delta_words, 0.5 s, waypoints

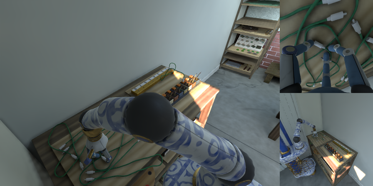R -204 663 372, -4 100 3, -77 -5 63, 35, tips 0 -47 147, 13 8 146, -13 7 147. Base. Camera 1537, -2 63 78, 100 3 0

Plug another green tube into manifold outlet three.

R down 2 tipaway 0 open 1t500499499i500500500m499501499
